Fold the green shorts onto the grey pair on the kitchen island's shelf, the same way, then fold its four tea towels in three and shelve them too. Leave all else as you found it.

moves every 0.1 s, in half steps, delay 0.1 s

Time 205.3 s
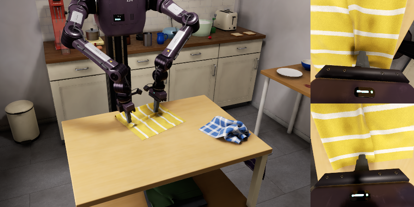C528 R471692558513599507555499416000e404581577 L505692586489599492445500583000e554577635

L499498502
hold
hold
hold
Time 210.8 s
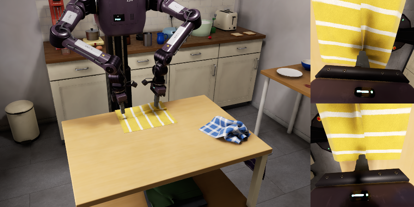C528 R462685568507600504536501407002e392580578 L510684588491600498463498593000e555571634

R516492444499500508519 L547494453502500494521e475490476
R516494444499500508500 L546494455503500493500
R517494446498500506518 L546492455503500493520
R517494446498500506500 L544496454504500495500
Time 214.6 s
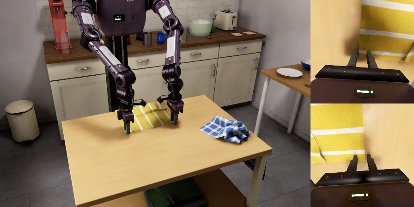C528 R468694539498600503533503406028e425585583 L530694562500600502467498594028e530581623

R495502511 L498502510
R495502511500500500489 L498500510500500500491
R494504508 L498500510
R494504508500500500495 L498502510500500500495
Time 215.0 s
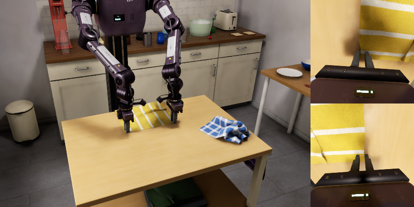C528 R468694540499600502533503406014e422585582 L529694562500600502467498594014e531580623

R493504510 L498502510
R494504513500500500495 L499502513500500500495
R494504513500500500495 L498502514500500500495
R495504511 L500504515
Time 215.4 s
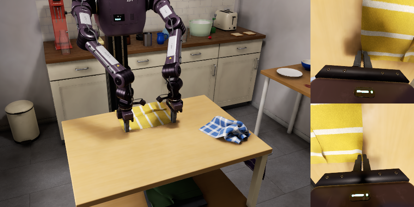C528 R468694541499600502533502406004e420585581 L529693563500600502467498594005e533579623

hold
R495506507501500503500
hold
R494504508 L500502504
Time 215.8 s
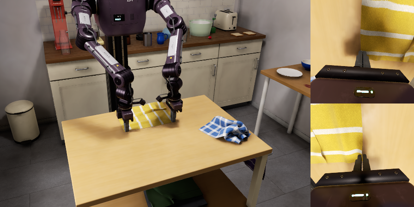C528 R468694542499600502533503406004e420585581 L529694564500600502467498594001e534579624

hold
hold
hold
R498494506498500499505 L500492504498498499508
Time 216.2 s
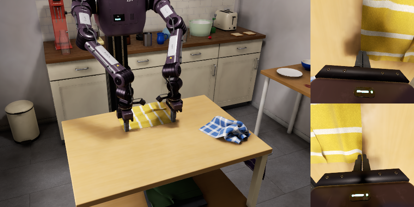C528 R468694542499600502533503406004e420585581 L529694564500600502467498594001e534580624

R497486507494500498530 L498482504496498498533
R497480507 L498478506
R497480507496500498500 L497482507498500499500
R498488506 L499490506
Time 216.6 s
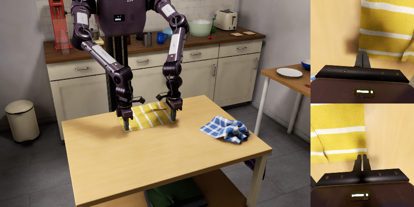C528 R467691543500600499533499406027e414583579 L529691564500600500466500594001e538576625

L500494504
hold
hold
hold
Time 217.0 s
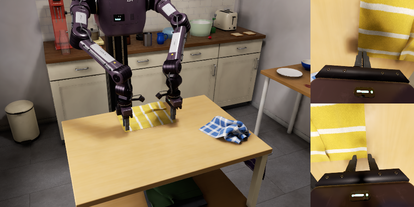C528 R467691543500600499533499406034e413583579 L529690564500600500466500594024e539576625

hold
hold
R498498504
hold
L501500503
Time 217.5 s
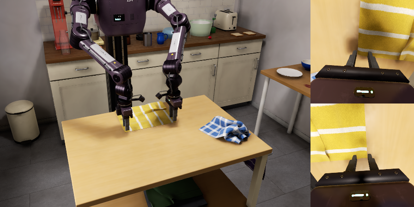C528 R467691543500600499533499406034e413583579 L529690564500600500466500594034e539576625

R504508502 L499510502498500499500
R507516499500498500500 L497518501496500500500
R504510500 L499512502
hold
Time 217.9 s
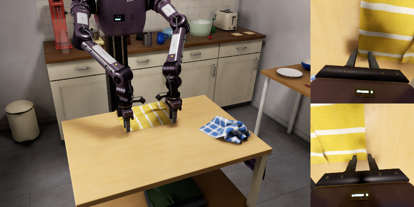C528 R468693542500600499534499406034e416584580 L529693564500600498466502594034e538578625

hold
L498498504
hold
R499502502 L498500504
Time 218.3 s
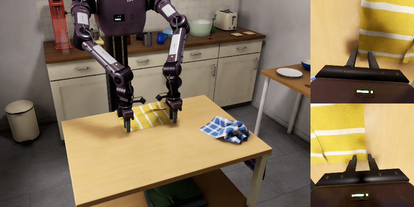C528 R468693542500600499534499406034e416584580 L529693564500600498466502594034e538578625

R499504502 L500502504
R498504504
R498504506 L501500503
R498506506 L499500502
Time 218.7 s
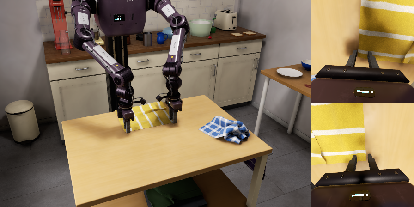C528 R468694542500600499534499406033e417585580 L529694564500600498466502594034e537578625

R498506504500500500496 L498502504500500500496
R498504504
hold
L498504504
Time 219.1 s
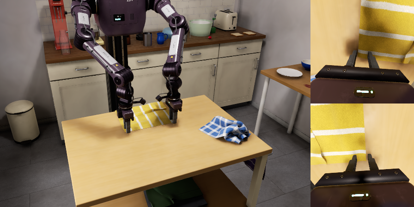C528 R468694542500600500534500406029e418585581 L529694564500600498466502594034e537579625

R498504504
hold
hold
hold
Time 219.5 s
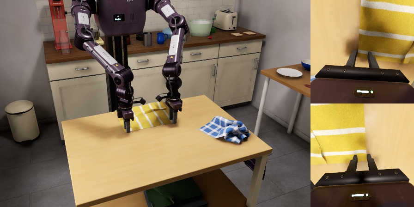C528 R468694542500600499534499406029e418585581 L529694564500600499466501594030e537579625

R498504504500500500496 L499502502500500500495
hold
hold
L500502504
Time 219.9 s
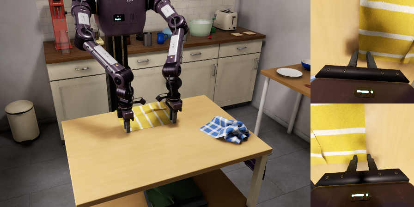C528 R468694542500600500534500406026e418585581 L529694564500600499466501594025e536579624

R498504504498502499497
hold
R499504502498500499497 L498504504498500499495
hold
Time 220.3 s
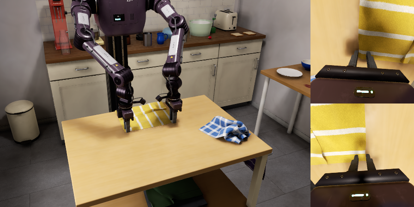C528 R468694542500600499534499406021e417585580 L529694564501600498466502594025e537579625

R498504504
hold
R499504502500500500496 L500502504500500500496
hold
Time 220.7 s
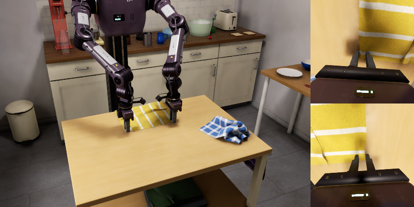C528 R468694542500600499534499406017e417585580 L529694564501600498466502594017e537579625

R498504504500500500497 L501504503500500500497
hold
R498504504500500500497 L498504504500500500497
hold
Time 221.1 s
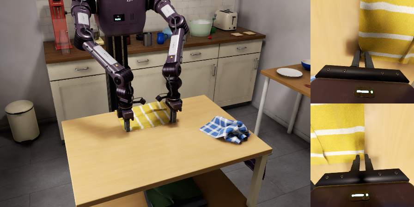C528 R468694542501600499534499406012e417585580 L529694564500600499466501594011e536579625

R498504504500500500497 L498502504498500499497
hold
R498506504500500500497 L498504504
R498504504
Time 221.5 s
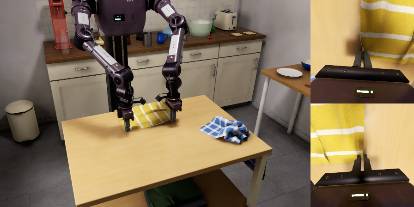C528 R469694542501600499534499406002e417585580 L529694564501600498466502594007e537579625

R496504505499500502506
hold
R498506506500500500500
hold
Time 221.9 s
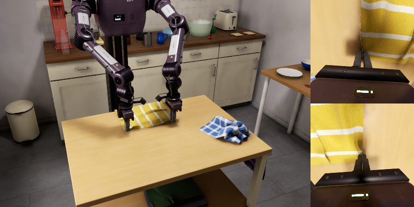C528 R469694542500600499534499406002e417585580 L529694564501600498466502594007e537579625

hold
R496504505
R496504505500500500495 L500502504500500500495
hold
L498504504
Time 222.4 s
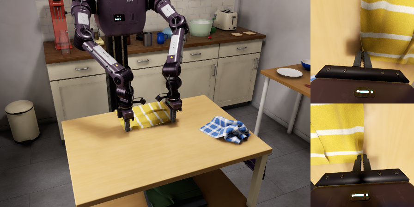C528 R469694542501600499534499406006e417585580 L529694564501600498466502594007e537579625

hold
hold
hold
R497506503
hold
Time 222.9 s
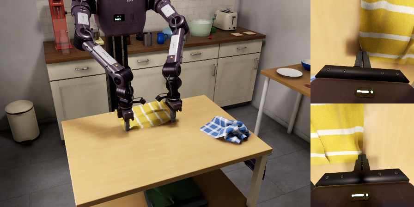C528 R468694542501600499534499406002e417585580 L529694564501600498466502594002e537579625

hold
R497504503
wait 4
R494496508498500499500 L497494512497502501500
R494486515494500498500 L495484517494502499500
R491470520489500495500 L495468522487500499500
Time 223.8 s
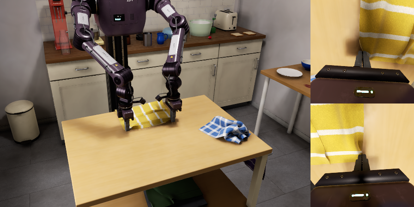C528 R468693543501600498534498406002e413584579 L528693565501600497467503594002e542577626

R489458526486500492500 L492458527486500498500
R488458532484500491500 L491456531486500498500
R487462534486500492500 L489460535486500498500
R487468534486500492500 L488466536484502497500
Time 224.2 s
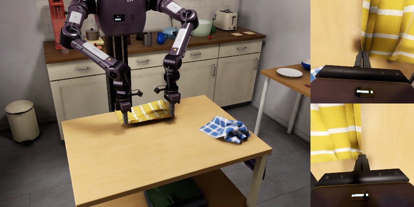C528 R466685549507599488533486407002e397580577 L526685571502599486467514593002e555570634

R487474536483500493500 L488472538484502497500
R487480540483500493500 L486478542484500497500
R485482544486500492500 L485480544482500496500
R484484546486498492500 L486482546482502496500e527490529
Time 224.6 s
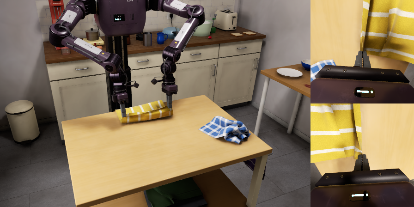C528 R463680557513596476532473409002e385579579 L524679579504596474468526591002e564567642

R485486544485498494500 L484484546484502497500
R485490544483500493500e468496508 L484488546484500497500
R484494546484500491500 L484492546482500496500
R485498544482498490500 L484496546480502496500e518516534
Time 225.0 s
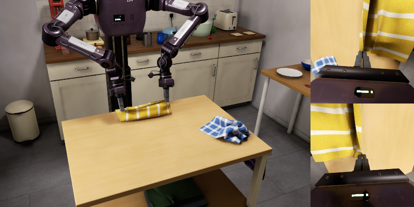C528 R459677568519591464530460414002e377579581 L520675590507591459470541586002e569566648

R485502544480498491500 L484502546478502495500e521526542
R487504545478498490500 L484508546476502494500e515532541
R488508543478498490500 L485510544476502494500e507530529
R489512541478498490500 L484514541476502494500e499524508
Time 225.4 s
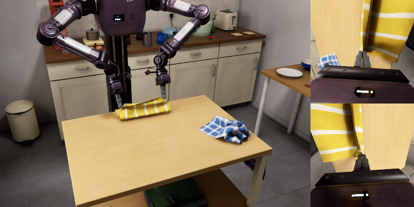C528 R457678576525584452528447420002e373579583 L517677599509584447473554580002e573572657

R488514536479500489500 L486514537478502495500e485524485
R489514530481500489500e565510480 L488514532478500495500e478536481
R491514525482498490500e542542503 L490514528480500496500e477556497
R490514528483500493500e516574529 L490514528482500496500e478570515
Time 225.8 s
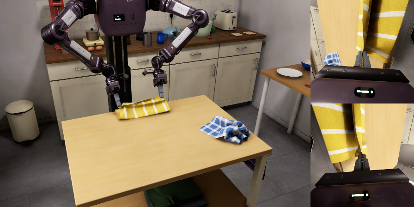C528 R454681583531575441525434429002e385582580 L514680606512575435476566571002e569580655

R486516531483500493500e513586541 L489518530481500494500e470578520
R485522535482500492500e521586546 L487524534481500494500e462580518
R487528534482500492500e523584553 L487530534481500494500e456578520
R490530533483502493500e494582569 L490532528481500494500e458574527
